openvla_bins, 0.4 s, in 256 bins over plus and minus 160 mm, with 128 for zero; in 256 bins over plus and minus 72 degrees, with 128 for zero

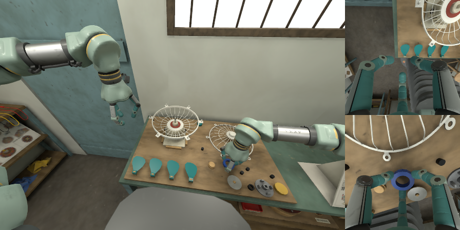R 278 236 565, 1 76 65, 45 58 -69, 45, tips 0 -29 146, 27 14 146, -27 16 147. L -185 7 452, 1 76 65, 92 -26 30, 42, tips 0 29 146, 25 -15 146, -26 -14 146. Base. Camera 595, 0 -77 -64

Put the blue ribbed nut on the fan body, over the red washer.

88 65 109 128 90 96 54 128 128 128 128 128 128 128 128 128 128 128 128 128 128 128 76 128 128 128 128 128 128 128 128 128 128 128 128
